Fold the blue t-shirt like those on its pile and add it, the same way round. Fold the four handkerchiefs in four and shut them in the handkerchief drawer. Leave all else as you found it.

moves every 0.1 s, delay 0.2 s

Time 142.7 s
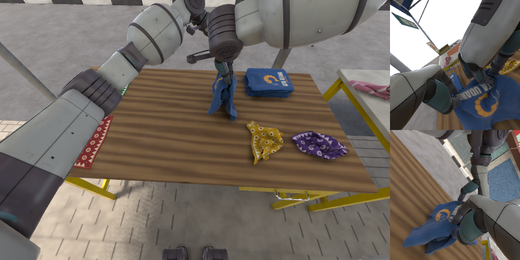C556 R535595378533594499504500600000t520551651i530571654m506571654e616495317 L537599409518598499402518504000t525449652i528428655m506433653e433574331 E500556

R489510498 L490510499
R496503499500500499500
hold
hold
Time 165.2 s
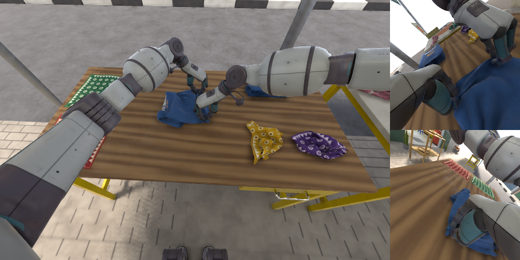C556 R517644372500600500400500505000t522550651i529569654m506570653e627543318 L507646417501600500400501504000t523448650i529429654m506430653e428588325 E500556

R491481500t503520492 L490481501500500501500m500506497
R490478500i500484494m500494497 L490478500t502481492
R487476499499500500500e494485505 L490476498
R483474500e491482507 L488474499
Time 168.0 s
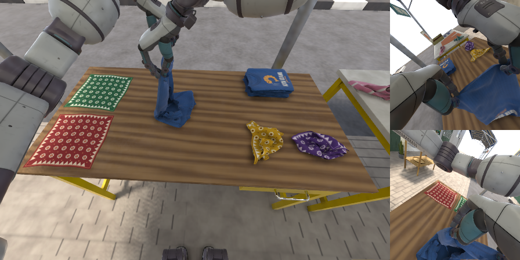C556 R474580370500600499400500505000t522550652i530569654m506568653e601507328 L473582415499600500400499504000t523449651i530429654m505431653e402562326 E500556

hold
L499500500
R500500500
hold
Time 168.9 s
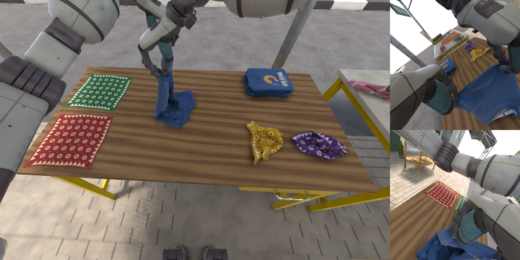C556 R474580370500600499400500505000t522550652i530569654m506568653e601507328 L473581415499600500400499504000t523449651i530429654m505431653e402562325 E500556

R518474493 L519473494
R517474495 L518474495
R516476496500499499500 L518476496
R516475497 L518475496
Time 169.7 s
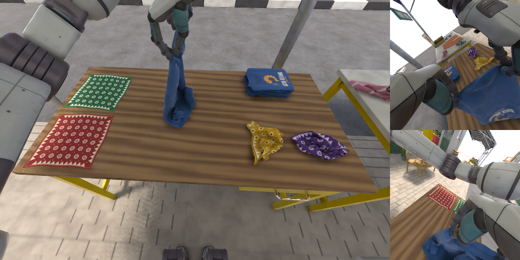C556 R488559366500600500400500504000t522550652i530569654m506568653e614498320 L488560411499600500400499504000t523449651i530429654m505431653e409552330 E500556

R517475496 L519474496
R520479496 L521479496
R522481496e515494487 L522482496
R523482496 L523483496
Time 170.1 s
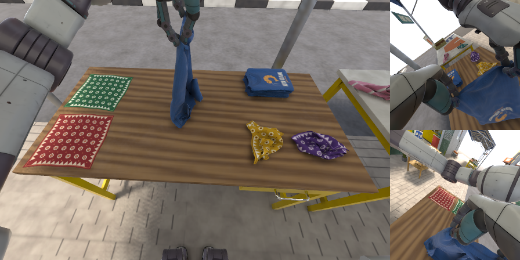C556 R495548364500600501400500504000t522550652i530569654m506568653e619495315 L496549409500600500400500505000t523449651i530429654m505431653e414547333 E500556

R523482496 L524482495
R523484496 L524483495e514486505
R523483496 L524483496
R524483496e514496486 L523483496
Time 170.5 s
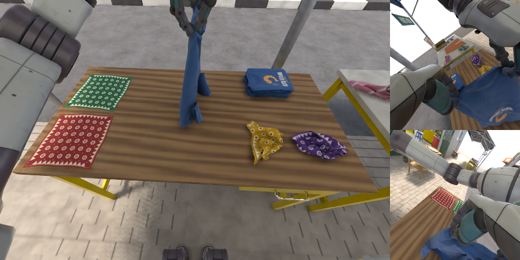C556 R505541362500600500400500504000t522550652i530569654m506568653e626494309 L506542407500600500400500504000t523449651i530429654m505431653e420543335 E500556

R524483496 L524483496
R523482496 L524483496
R523483496 L524483496
R523483496 L524483495
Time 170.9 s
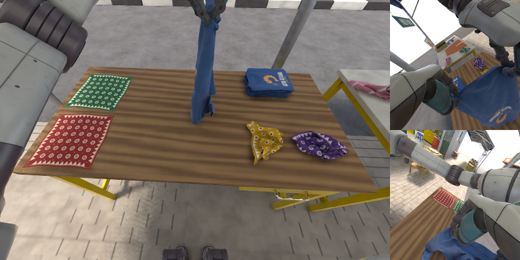C556 R514534360500600500400500504000t522550652i530569654m506568653e633493303 L516535406500600500400500504000t523449651i530429654m505431653e427537337 E500556

R523483496e512497486 L524483496
R524482496e511496486 L524482496
R522483496e510498488 L523484495
R514490498e506499493 L514490497
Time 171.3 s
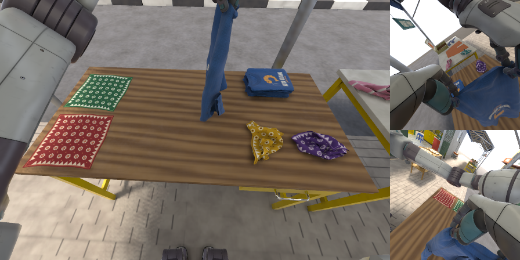C556 R524526358500600500400500504000t522550652i530569654m506568653e638493298 L526527404500600500400500505000t523449651i530429654m505431653e435531338 E500556

hold
R499501501
hold
hold
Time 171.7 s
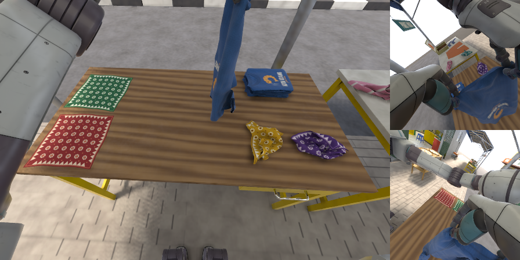C556 R529523358500600500400500504000t522550652i530569654m506568653e641492295 L531524403500600500400500505000t523449651i530429654m505431653e440528339 E500556

hold
R502499499 L502499499
L502499499
R501500500 L501500500
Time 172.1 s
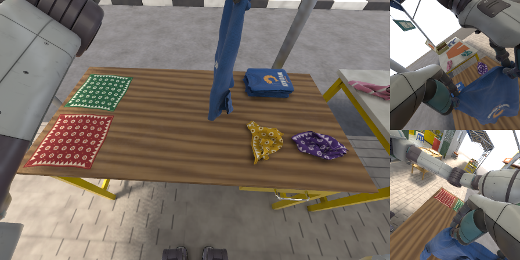C556 R529523358500600500400500504000t522550652i530569654m506568653e641492295 L531524403500600500400500504000t523449651i530429654m505431653e440528339 E500556

hold
hold
hold
hold
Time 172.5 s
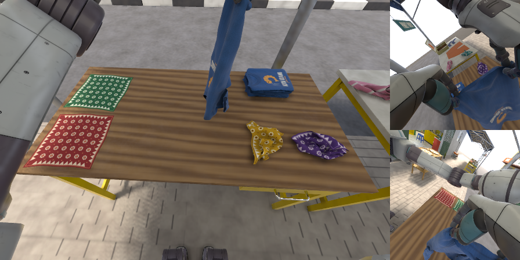C556 R529523358500600500400500504000t522550652i530569654m506568653e642492294 L531524403500600500400500505000t523449651i530429654m505431653e440528339 E500556

hold
hold
hold
hold
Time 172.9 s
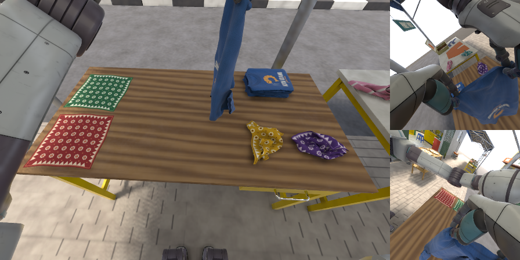C556 R529523358500600500400500504000t522550652i530569654m506568653e642492295 L531524403500600500400500505000t523449651i530429654m505431653e440528339 E500556

hold
hold
hold
hold
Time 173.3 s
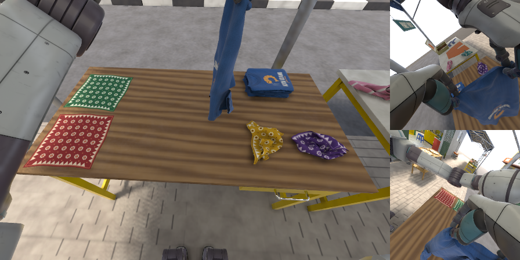C556 R529523358500600500400500504000t522550652i530569654m506568653e642492294 L531524403500600500400500505000t523449651i530429654m505431653e440528339 E500556

hold
hold
hold
hold
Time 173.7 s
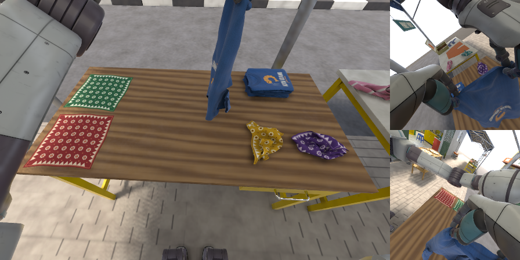C556 R529523358500600500400500504000t522550652i530569654m506568653e642492294 L531524403500600500400500505000t523449651i530429654m505431653e440528339 E500556

hold
hold
hold
hold
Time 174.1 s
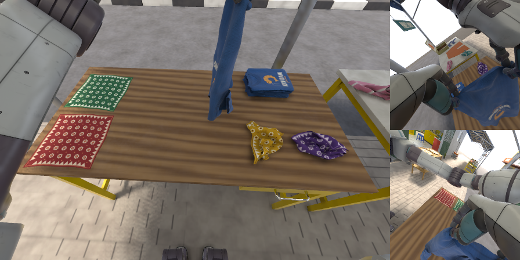C556 R529523358500600500400500504000t522550652i530569654m506568653e642492294 L531524403500600500400500505000t523449651i530429654m505431653e440528339 E500556

hold
hold
hold
hold
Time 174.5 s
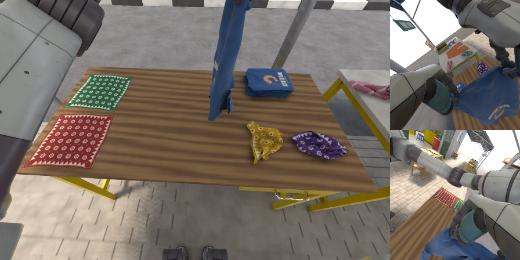C556 R529523358500600500400500504000t522550652i530569654m506568653e642492294 L531524403500600500400500505000t523449651i530429654m505431653e440528339 E500556

hold
hold
hold
hold
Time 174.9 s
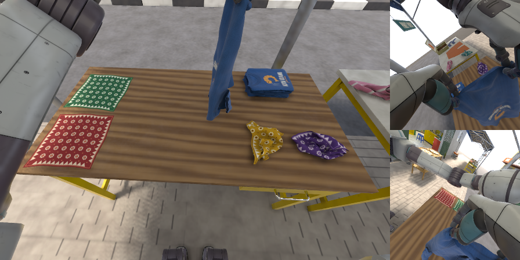C556 R529523358500600500400500504000t522550652i530569654m506568653e642492294 L531524403500600500400500505000t523449651i530429654m505431653e440528339 E500556

hold
hold
hold
hold
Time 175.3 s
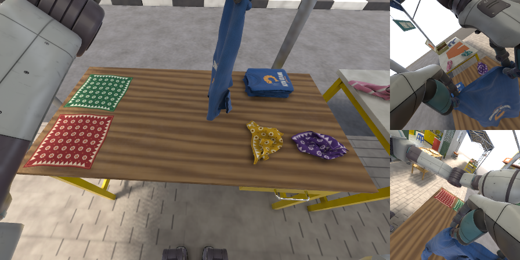C556 R529523358500600500400500504000t522550652i530569654m506568653e642492294 L531524403500600500400500505000t523449651i530429654m505431653e440528339 E500556

hold
hold
R502500500 L502500500
R511501499 L512501500
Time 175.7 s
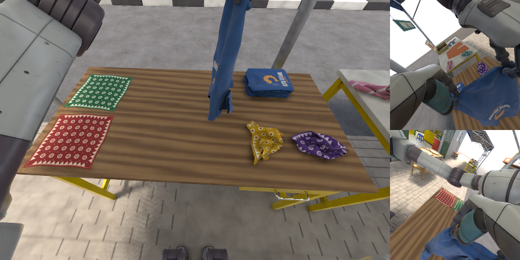C556 R529523358500600500400500504000t522550652i530569654m506568653e642492294 L531524403500600500400500505000t523449651i530429654m505431653e440528339 E500556

R522502499 L523502499
R530503499 L530503498
R531503499e515506484 L532503498
R530503499500501500500 L531504499
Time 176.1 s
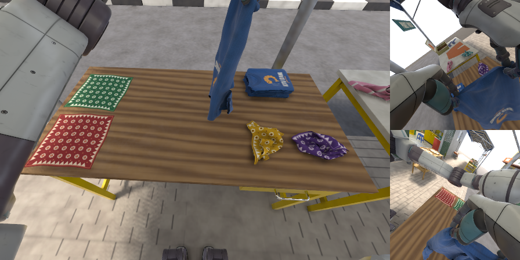C556 R535524358500600500400500504000t522550652i530569654m506568653e645494292 L537525403500600500400500504000t523449651i530429654m505431653e444527339 E500556

R524503499 L525504499
R508510499 L508509499e502504500
R492517500 L491516500e485513500
R481521501 L480521502e478519500
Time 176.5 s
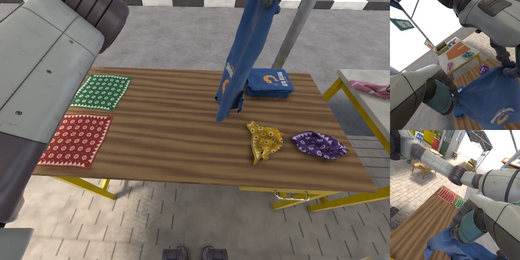C556 R546525357500600501400500505000t522550652i530569654m506568653e650498286 L548526402499600500400500505000t523449651i530429654m505431653e453526339 E500556

R478520502 L478522502e479519500
R479520501 L479520501e478517499
R480520500 L480520500
R479521500 L479520500
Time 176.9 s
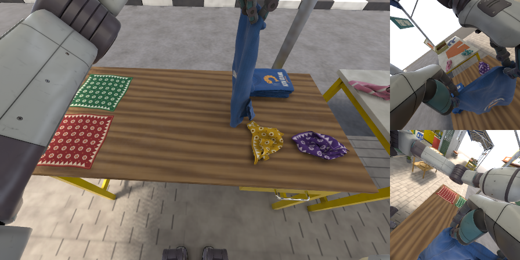C556 R540534358500600500400500505000t522550652i530569654m506568653e650499288 L542535402500600500400500504000t523449651i530429654m505431653e447533339 E500556

R478520501 L478520501
R477521501e490500512 L476520502
R476520501 L477521502
R477520500 L477520501
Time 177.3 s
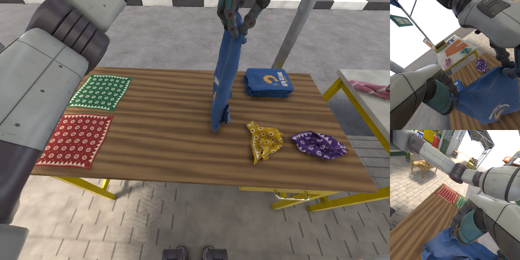C556 R530542358500600500400500505000t522550652i530569654m506568653e645500294 L532543403500600500400500504000t523449651i530429654m505431653e437540339 E500556

R478521500 L478521500
R479521501e489503513 L478520501
R478520501e489501512 L478520501
R477520500e487500513 L478520501
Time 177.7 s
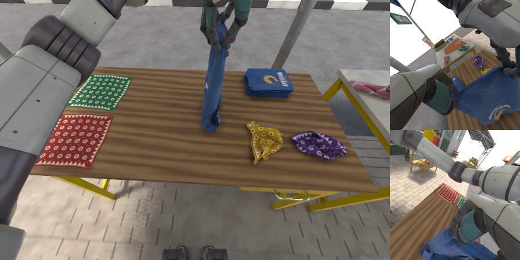C556 R521551358501600500400501505000t522550652i530569654m506568653e641501300 L523552403500600500400500504000t523449651i530429654m505431653e429547337 E500556

R477520500 L477521501
R477520500 L477520501
R478521501 L477521501
R478521501e484502514 L478520501
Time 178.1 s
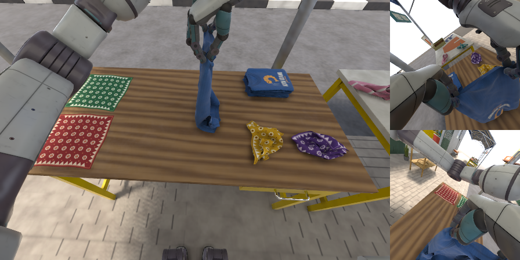C556 R511559359501600500400501505000t522550652i530569654m506568653e635502305 L514561404500600500400500504000t523449651i530429654m505431653e421553334 E500556

R478520501 L478520501e482510492
R478519500 L478521501e482509492
R477519500 L477519501
R478522500 L478522500
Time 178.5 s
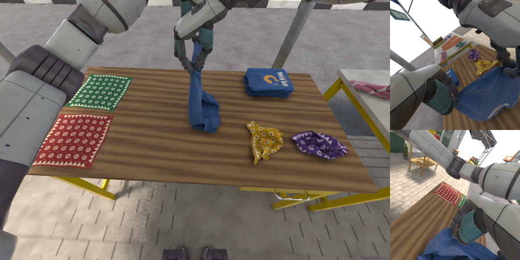C556 R502568359501600500400501505000t522550652i530569654m506568653e629503311 L504570404500600500400500505000t523449651i530429654m505431653e414559331 E500556

R478521501 L478520501
R478520501 L478520502
R478520501e481503513 L477520501
R477521501e481504513 L477520501
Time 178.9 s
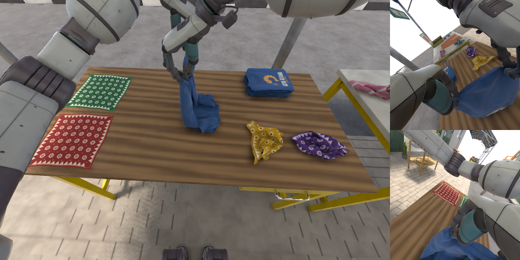C556 R493577359500600500400500505000t522550652i530569654m506568653e621505317 L495578404500600500400500504000t523449651i530429654m505431653e407563327 E500556

R477520501e480504513 L477520501
R477520500e481504512 L478521501
R478520500e480505512 L478521501
R479521501e480507512 L477521501e492508496
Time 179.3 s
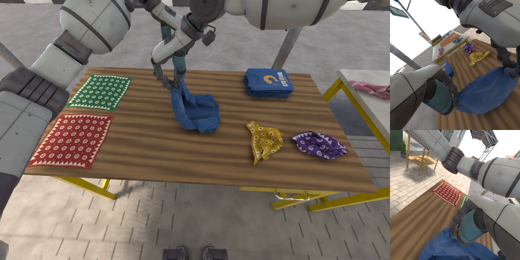C556 R483585360500600500400500505000t522550652i530569654m506568653e613507323 L485586405500600500400500504000t523449651i530429654m505431653e401568323 E500556

R478519501e479507511 L478519501e488506490
R477518501e478506511 L478518501e487504490
R478521500e478509511 L477521500
R477520500e478507510 L478519501
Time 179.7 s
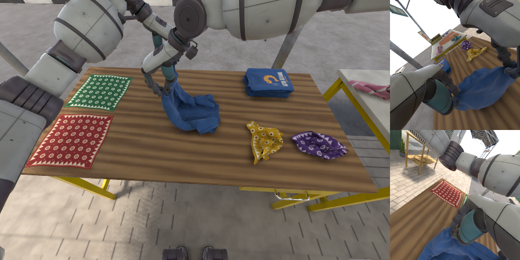C556 R474593360500600500400500505000t522550652i530569654m506568653e604509328 L476595405500600500400500504000t523449651i530429654m505431653e396572320 E500556

R478519501e478506509 L478519501
R478519501e478509509 L478520501
R478520500e476509509 L477520501
R478520501e477508508 L477521501
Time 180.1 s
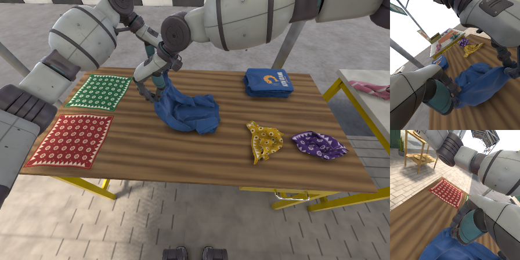C556 R464602360501600500400501505000t522550652i530569654m506568653e594513332 L467603405500600500400500504000t523449651i530429654m505431653e391575316 E500556

R477518502e478508507 L478519501
R477520501e477510507 L478519501
R478520500e475511507 L478519501
R478519501e476511506 L477519501
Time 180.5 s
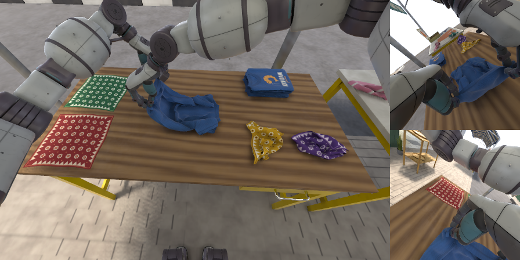C556 R455610361500600500400501505000t522550652i530569654m506568653e584517336 L457612406500600500400500505000t523449651i530429654m505431653e388577312 E500556

R478520500e478511505 L478520501
R477519501e475512505 L478519502
R478519501e476512504 L477520501
R478519501e475513504 L477520501
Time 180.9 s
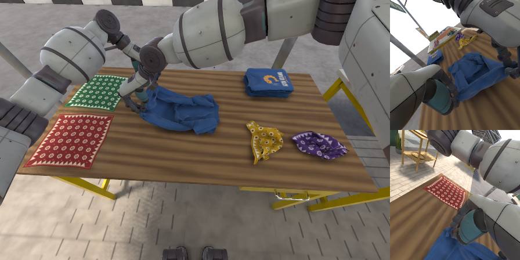C556 R446618361501600500400501505000t522550652i530569654m506568653e574522338 L448620406500600500400500504000t523449651i530429654m505431653e385579309 E500556

R477519501e476513503 L477519501
R477520500e476514502 L478520501
R478519501e477513501 L478518502
R478519501e476515501 L478520501
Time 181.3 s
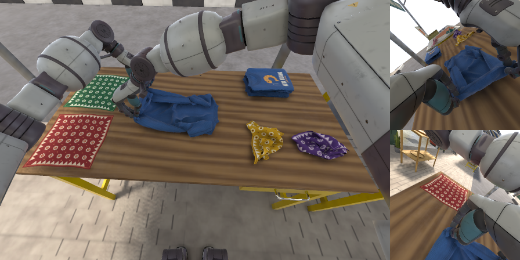C556 R436626361501600500400501505000t522550652i530569654m506568653e564527340 L438628406500600500400500504000t523449651i530429654m505431653e382581306 E500556

R478520500e477515500 L478521501
R477519501e477514499 L478519501
R478518500e477516499 L479517501
R487513500e486511499 L486512500
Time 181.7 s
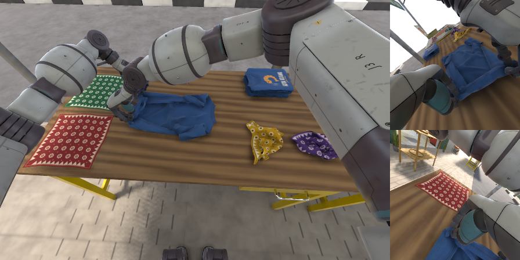C556 R427635362501600500400501505000t522550652i530569654m506568653e554534340 L429637407500600500400500504000t523449651i530429654m505431653e381583304 E500556

Re496502500
hold
R501500499 L501501499
L500500500
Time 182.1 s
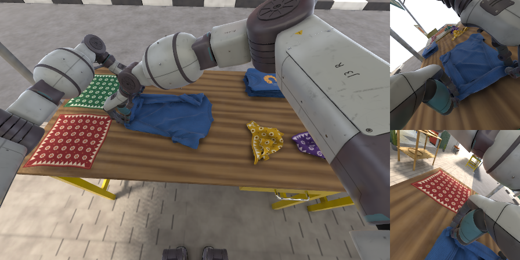C556 R422639362501600500400501505000t522550652i530569654m506568653e548538340 L424640407501600500400501504000t523449651i530429654m505431653e381583304 E500556

hold
R499501500 L499501500
R498501500 L499501501
L499501501
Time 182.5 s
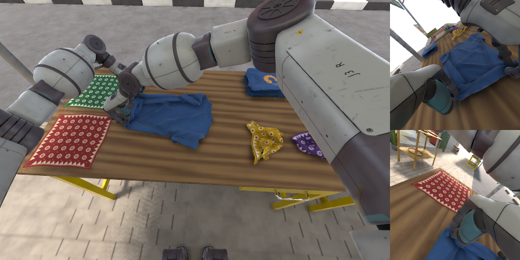C556 R422638362500600500400500505000t522550652i530569654m506568653e548538340 L424640407500600500400500504000t523449651i530429654m505431653e381583304 E500556

hold
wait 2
Rt502521492i499484493 L500499500t501482493
R500499500500499501500t501512496i499490496m500497499 Lt500491497i500509497m501502499
Rt500498500i500501499m500504501 L500499500t499505501i500499500m501496501
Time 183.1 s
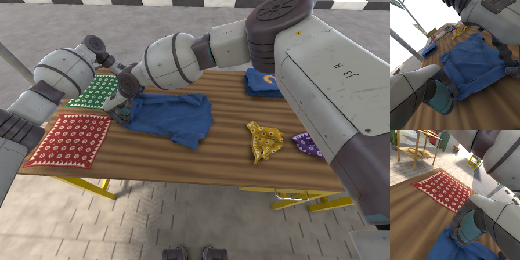C556 R422639362500600500400500505000t522550652i530569654m506568653e547538340 L424641407500600500400500504000t523449651i530429654m505431653e381583304 E500556

R500499500t500495501i501503500 L500499500t499509502i500498500
Rt500490501i501507500m500507501 L500498500t499514502i500493501m500492501
R500498500t500492502i500505501m500503501 Lt499508502i500496501m500497501
Rt500493501i500505500m500504500 L500499500t500506501i500495501m500495501
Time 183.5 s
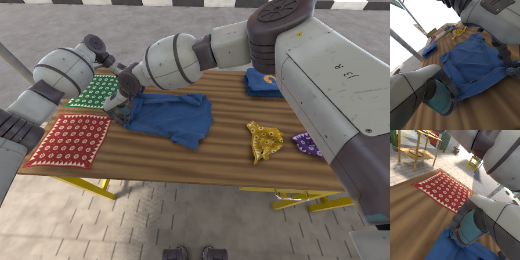C556 R422638362500600500400500504004t521547652i530571654m506572654e548539340 L424640407500600500400500504007t522454652i530428654m506427654e381583304 E500556

R500498500t500494500i500506500m500506500 L500499500t500506500i500494500m500494500
R500498500t500492500i500509500m500509500 L500498500t500507500i500492500m500492500
Rt500493500 L500498500
R500499500
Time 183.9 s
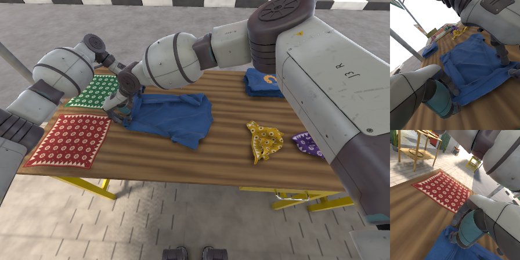C556 R422638362500600500400500504020t521538653i530578654m506578654e548539340 L424639407500600500400500504023t521464653i530420655m506420654e381583304 E500556

hold
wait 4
L500499500
R501500500 L501499500
hold
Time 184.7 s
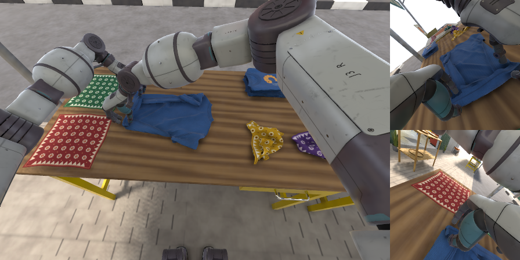C556 R422637362500600500400500504032t521532653i530584655m506584655e548538340 L424639407500600500400500504032t521468653i530416655m506416655e381583304 E500556

hold
hold
R497500500500500506500t500501500i500499500m500499500 L500500500500500507500t500499500i500501500m500501500
R495500500500500513500 L500501500500500514500
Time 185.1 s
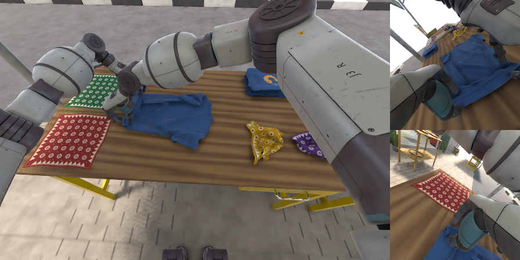C556 R422637362500600500400500504032t521532653i530584655m506584655e548538340 L424639407500600500400500504032t521468653i530416655m506416655e381583304 E500556

R495502501500500517500e526532498 L501500501500500517500
R496501502500500516500 L501500501499500516500
R497501502500501510500 L500500501500500510500
L499500500500500504500
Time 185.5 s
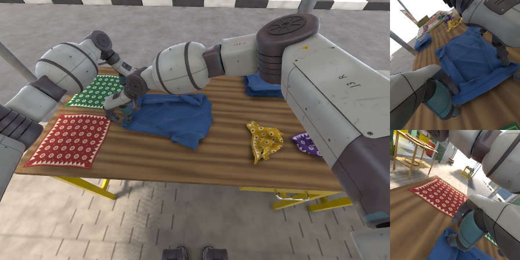C556 R419637362482598500402482504030t521533653i530583655m506583655e555546340 L423639407482598500402482504030t521467653i530417655m506416655e381581305 E500556

R498500500500500501500
hold
hold
hold
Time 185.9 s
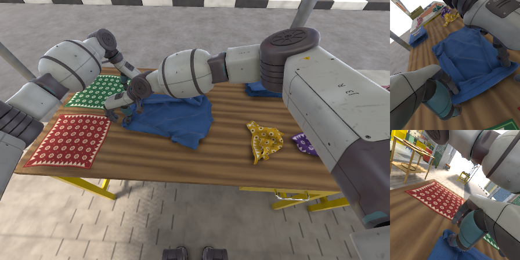C556 R418638363476597500403476504030t521533653i530583655m506583655e559552339 L423639408476597500403476504030t521467653i530417655m506417655e382579307 E500556

hold
L500501500
L501501500
hold
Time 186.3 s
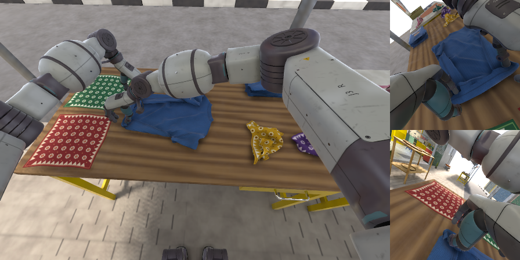C556 R418638363476597500403476504030t521533653i530583655m506583655e559552339 L423639408476597500403476505030t521467653i530417655m506417655e382579307 E500556

hold
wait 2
R500501500
L499501500
R500501500
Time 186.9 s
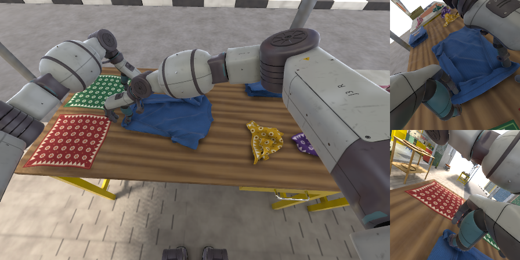C556 R418638363476597500403476504030t521533653i530583655m506583655e559552339 L423639408476597500403476505030t521467653i530417655m506417655e382579307 E500556

R500501500 L499501500
L500501500
R500501500 L500502499
R500501500
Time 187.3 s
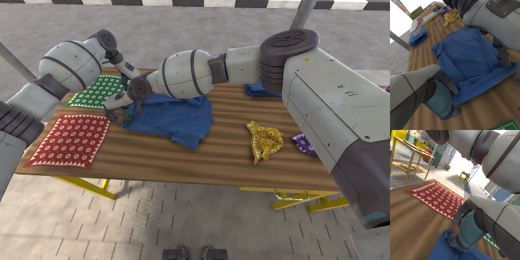C556 R418638363476597500403476504030t521533653i530583655m506583655e559553339 L423640408476597500403476505030t521467653i530417655m506417655e382579307 E500556

R500502500 L499501500
hold
R500501500 L499501500
R500501500500500501500
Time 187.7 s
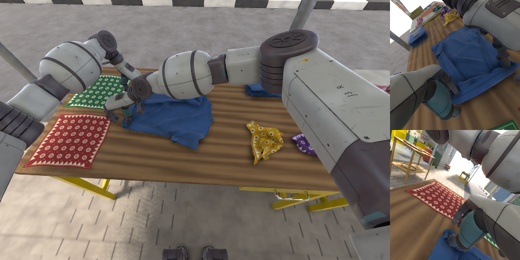C556 R418639363476597500403476504030t521533653i530583655m506583655e559553339 L423640407476597500403476505030t521467653i530417655m506417655e382580306 E500556

L500501500
hold
hold
hold
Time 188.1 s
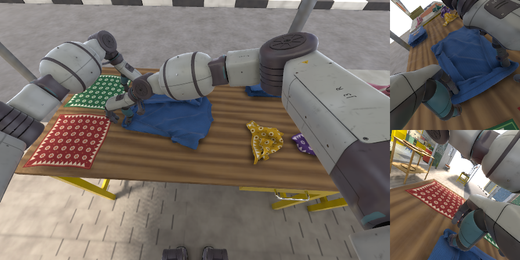C556 R418639363475597500403475504030t521533653i530583655m506583655e559554339 L423641407476597500403476505030t521467653i530417655m506417655e382580306 E500556

R499500500 L499500500
R497500500 L497501500
R494501500 L494501500500499500500
R493501500 L492501500
R493501500 L491501500
